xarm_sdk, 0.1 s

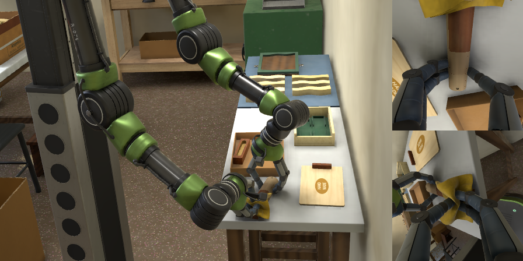R 435 -107 38, 19 68 -71, -3 -72 -69, 0, tips 0 -11 145, 12 3 146, -12 3 145. L 449 33 16, 1 0 -100, -99 16 -1, 29, tips 0 24 144, 12 -22 146, -12 -21 146. Base. Camera 741 -1304 826, -32 85 -42, 95 31 -7
right.set_servo_cartesian([435.4, -106.7, 37.9, -135.7, -6.6, -8.8])
right.set_gripper_position(0)
right.move_thumb(0.0, -11.5, 144.9)
right.move_index(11.5, 3.0, 145.5)
right.move_middle(-11.5, 3.4, 145.4)
left.set_servo_cartesian([449.5, 32.6, 15.7, -179.2, 0.0, -99.4])
left.set_gripper_position(194)
left.move_thumb(0.0, 24.1, 144.0)
left.move_index(11.5, -22.5, 146.0)
left.move_middle(-11.5, -21.1, 145.9)
base.move(0.0, 0.0, 0.0)

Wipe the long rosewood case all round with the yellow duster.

right.set_servo_cartesian([460.6, -104.1, 26.4, -135.8, 1.9, -8.7])
right.move_thumb(0.0, 17.2, 127.8)
right.move_index(11.5, -18.3, 132.9)
right.move_middle(-11.5, -17.3, 133.6)
left.set_servo_cartesian([448.4, 33.1, 12.5, -179.3, 0.1, -100.1])
left.set_gripper_position(94)
left.move_thumb(0.0, -4.4, 131.3)
left.move_index(11.5, 1.3, 137.0)
left.move_middle(-11.5, 1.1, 137.0)
base.move(-0.1, 0.0, 0.0)
